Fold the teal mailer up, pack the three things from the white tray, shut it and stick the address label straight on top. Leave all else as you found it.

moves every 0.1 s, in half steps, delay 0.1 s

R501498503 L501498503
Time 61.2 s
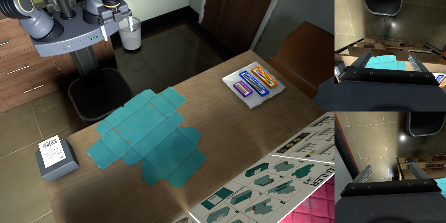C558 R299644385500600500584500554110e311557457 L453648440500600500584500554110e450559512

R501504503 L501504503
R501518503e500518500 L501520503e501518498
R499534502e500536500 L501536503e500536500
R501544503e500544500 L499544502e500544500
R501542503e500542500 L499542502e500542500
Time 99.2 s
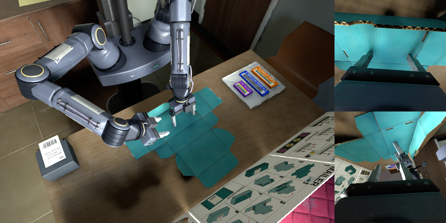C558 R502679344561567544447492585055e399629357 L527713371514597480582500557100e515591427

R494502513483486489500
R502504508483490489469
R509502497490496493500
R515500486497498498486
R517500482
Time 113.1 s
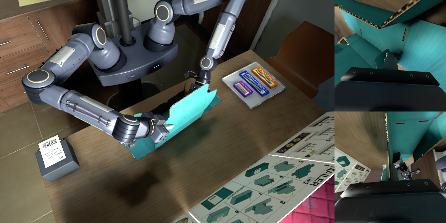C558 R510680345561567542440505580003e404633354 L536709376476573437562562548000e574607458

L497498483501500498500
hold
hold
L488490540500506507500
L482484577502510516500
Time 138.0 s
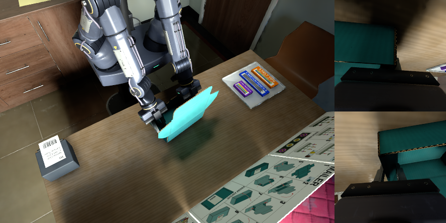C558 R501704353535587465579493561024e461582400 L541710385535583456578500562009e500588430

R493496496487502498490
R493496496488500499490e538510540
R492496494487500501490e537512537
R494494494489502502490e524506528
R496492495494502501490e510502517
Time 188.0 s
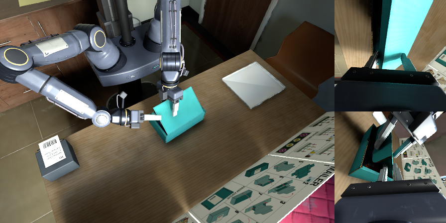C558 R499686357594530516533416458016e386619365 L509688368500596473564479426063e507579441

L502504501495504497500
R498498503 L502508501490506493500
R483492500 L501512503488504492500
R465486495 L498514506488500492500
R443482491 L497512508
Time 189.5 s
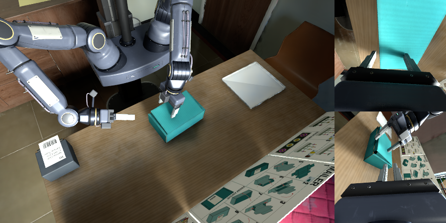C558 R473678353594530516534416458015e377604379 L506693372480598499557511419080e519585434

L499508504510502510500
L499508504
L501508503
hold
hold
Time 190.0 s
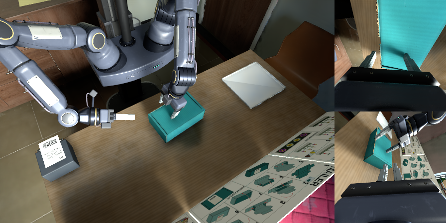C558 R473678353594530516534416458015e377604379 L506694372476597503556516419080e520588432

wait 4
R502498501
hold
hold
hold
R474498499498504499515 L499482504
R445498496494508498500 L502460504502498501460
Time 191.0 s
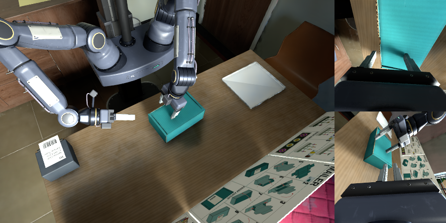C558 R473678352594530516534416458015e376604380 L506693372476597503556516419080e520587433

R415498493488514499500 L517438504502488497460
R396498490487518498500 L537432503503476492460
R385498488487518498500 L555444504501462488500
R386500486488518499500 L568466503502454487460
R384500486488518499500 L574476502503450485460
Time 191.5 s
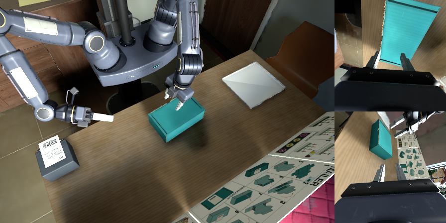C558 R446678350596529499527411462030e367598395 L516679373482598500574513434045e520581440

R385498488488518497500 L575478503504450483460e479492505
R388500487488518497500 L573478503502450482500
R386500486487518498500e470510538 L570478504501450484500
R385500488487518498500 L560482504502458487500
R382498488487520498500 L547486503502470489500
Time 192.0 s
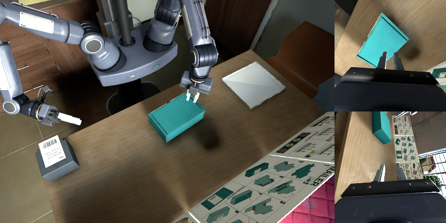C558 R414678346594527478519407469030e360599405 L535673372498600497597502476005e516580441

R386498486487520498500 L525492502502484494500
R385500485487520498500
R384500486487518498500
R390504488487518498500
R417528483488516497500
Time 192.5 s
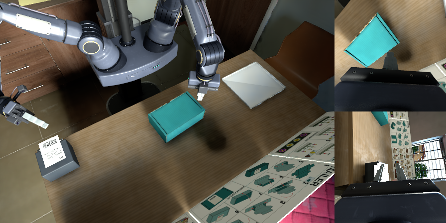C558 R382678342589522459513403478030e352606411 L540672372502600498599498486000e515580440

R446554476489514498500
R486562478
R515552486
R517530492
hold
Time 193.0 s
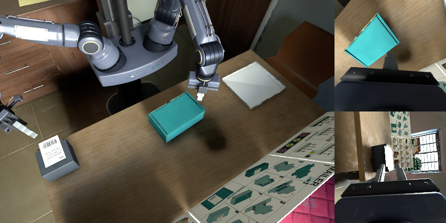C558 R374692337585518451511402483030e347620409 L540672372502600498599498486000e515580440

hold
hold
hold
R508500498
R515502496
R523502491
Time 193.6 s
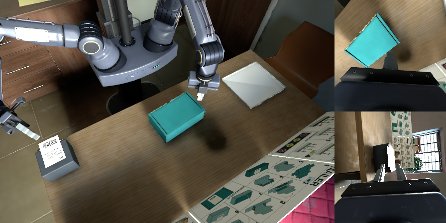C558 R375692337585518451511402482030e347620408 L540672372502600498599498486000e515580440

R525504488500502500500
R527504489
R527504489
R521502490
R517500492
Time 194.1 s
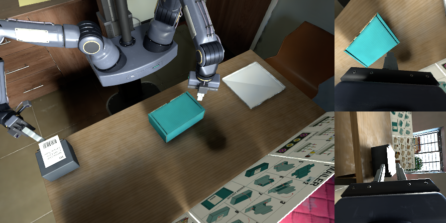C558 R382694333585518450511402482030e348620406 L540672372502600498599498486000e515580440

hold
R503498502
R501498503500500500470
hold
hold
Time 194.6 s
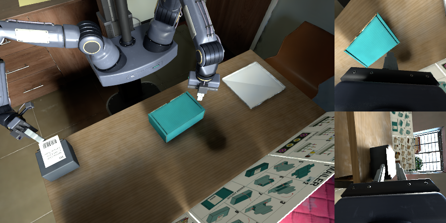C558 R383694332585518450510402482030e348620405 L540672372502600498599498486000e515580440

hold
hold
hold
hold
hold
R493480514
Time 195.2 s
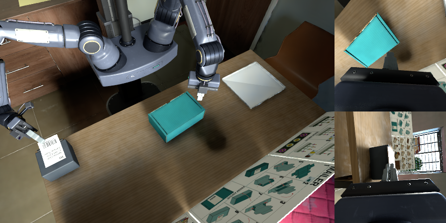C558 R383694332585518450510402483000e348620405 L540672372502600498599498486000e515580440

R486454527499500502500
R478424540494500498500e506450541
R486410542488498492500
R524428540487498491500
R569456537488498492500
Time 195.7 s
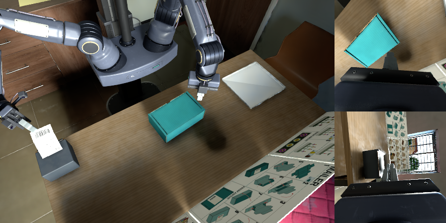C558 R381678340585513450508401488000e351608414 L540672373502600498599498486000e515580440

R595478535492498494500
R601492532
R604500532498498499500
R604500529498496499500
R604500529498496499500
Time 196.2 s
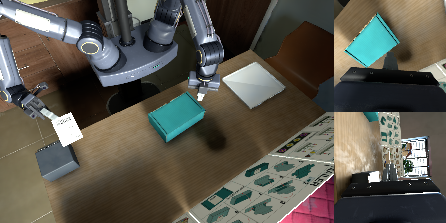C558 R407674348587507450504400493000e354602415 L540672372502600498599498486000e515580440

R605500530498498499500
R602500531498498499500e491520489
R602500531497498498500
R604500532
R604500529498498499500
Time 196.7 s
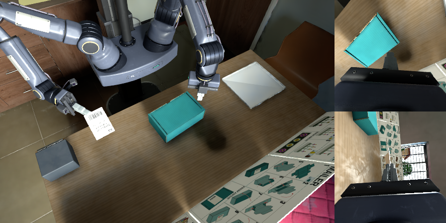C558 R436675355587504452503400495000e351608410 L540672372502600498599498486000e515580440

R604500529498496499500
R604500529
R604500529497498501500
R605500530496498499500
R605502530498498499500
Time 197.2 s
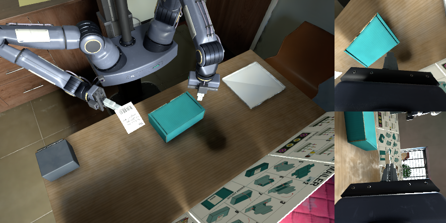C558 R465675362589502454502400498000e352630391 L540672372502600498599498486000e515580440

R602502531498498499500
R602502531e602560385
R605502530498498499500
R605502530e651526402
R599502528497498501500e665490421
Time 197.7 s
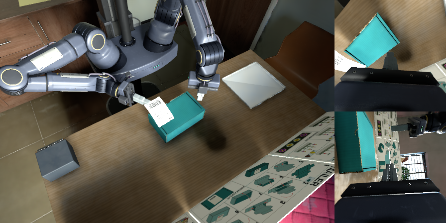C558 R494676369590500456500400499000e382645361 L540672372502600498599498486000e515580441

R584502526e648476448
R563500521e608488472
R534498514e557496488
hold
hold
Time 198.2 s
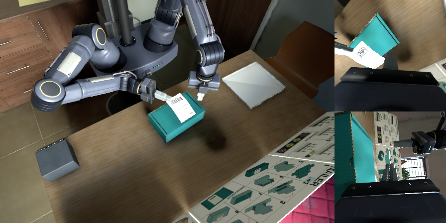C558 R511676373590500456500400500000e406642353 L540672372502600498599498486000e515579441

hold
R498508506502500501500 L490510493
R494518513503500502500 L478520485
R489530517507500504500 L467528478
R488538518510500510500 L461534471
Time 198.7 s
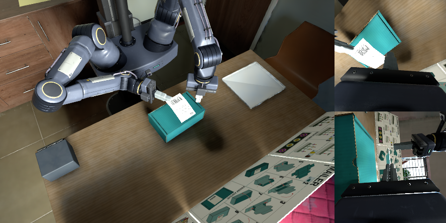C558 R510679375590502456501400498000e406644353 L537675370502600498599498486000e513582437

R490544515514500512500e498516499 L458538469
R494546513517500511500e497516498 L458540469
R497540508515500510500e506506499 L465546476
R498530506510500510500e509490497 L475552483
R499516504e508492498 L488548492
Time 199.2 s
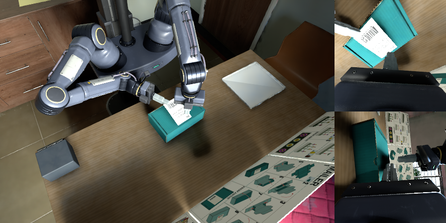C558 R508691377589516457511402485000e408647352 L526687362502600498599498486000e508589428

Re504492498 L497538498
L499528502
L499522504
L501512503
hold
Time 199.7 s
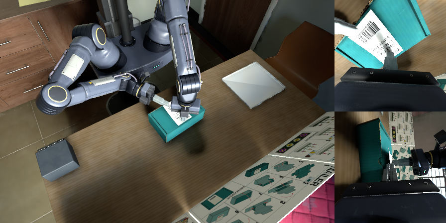C558 R508692377589518458512402484000e408646352 L525695361502600498599498486000e508593425

hold
R501496503500500500524
R501492503
R501486503
R497482501500498500500
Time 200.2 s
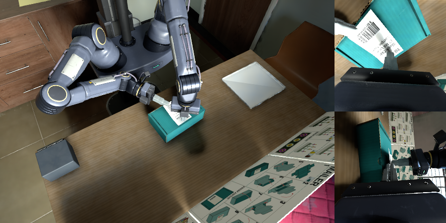C558 R508691377589518458512402484003e408644352 L525695361502600498599498486000e508593425

R482486490501494498500
R466494479501490498500e422468519
R446496466497484493500
R434494458492480490500 L501504503
R429496459488478489500 L499494504
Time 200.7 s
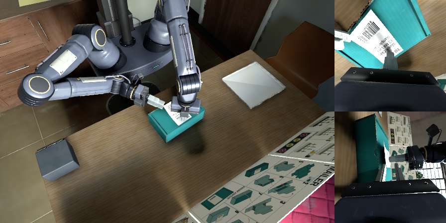C558 R499689372593514466510402486024e386636360 L525695361502600498599498486000e508593425

R430498460485480487500 L498484506
R434494455485482487500e438478545 L489482519
R438492449486484488500 L478492533
R445488439491488492500 L481506528
R452486431496494495500 L492518516
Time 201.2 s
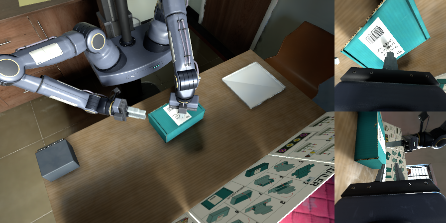C558 R480688358598501481501400499024e370628372 L522693366502600498599498486000e506589429

R464484435 L497518508
R476488453 L499510504
R486492474500500500500 L501508503
R497496491
L499498504
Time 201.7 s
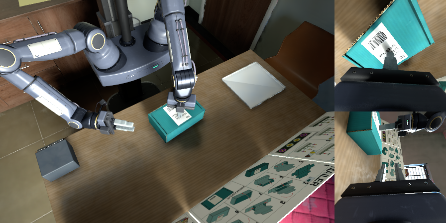C558 R472685345599500483500400500024e371623373 L521696367502600498599498486000e506589429

L497484508
L487480520
L478490533
L481506528
L490516515
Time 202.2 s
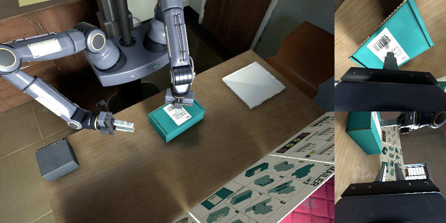C558 R472685345598500483500400500024e371623373 L518694371502600498599498486000e505586432

L496518507
L499512504
L501508503
hold
L499496504
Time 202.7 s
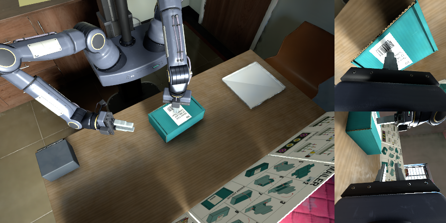C558 R472685345598500483500400500024e371623373 L517696372502600498599498486000e504586432

L498484506e492494509
L488482518
L478490533
L481506528
L490516515
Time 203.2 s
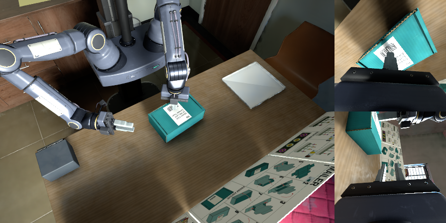C558 R472685345598500483500400500024e371623373 L514694376502600498599498486000e502583436

L496518507
L501512503
L501508503
hold
hold
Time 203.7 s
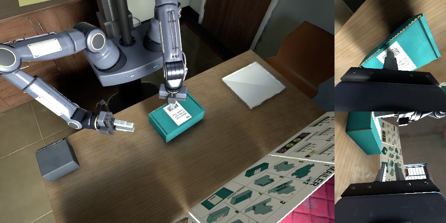C558 R472685345598500483500400500024e371623373 L513696377502600498599498486000e502584435

hold
L501484503
L504458505500500500540
L523432513500500500540
L543422526500500500540
L564434538500500500540
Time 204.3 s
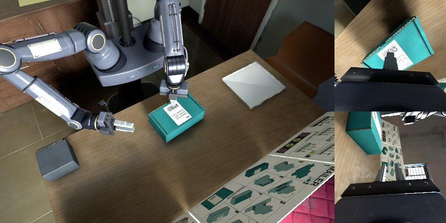C558 R472685345598500483500400500024e371623373 L516686379502600498599498486009e505578443

L576450544500500500534e536472546
L584454547e537476545
L581458548e539482543
L567464540e531486536
L552474530e522492525
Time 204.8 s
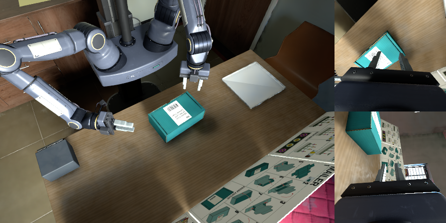C558 R472685345598500483500400500024e371623373 L537672390501600498599498486050e515571455

R499498502 L526486515
hold
L501498503
hold
hold
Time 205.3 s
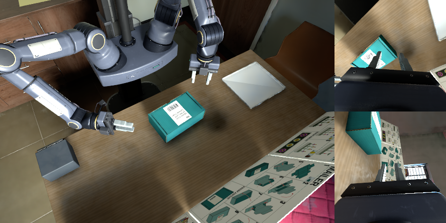C558 R472685345598500483500400500024e371623373 L542670393502600498599498486050e517571457

hold
hold
hold
hold
hold
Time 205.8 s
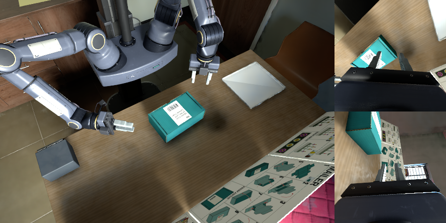C558 R472685345598500483500400500024e371623373 L542670393502600498599498486050e517571457

done
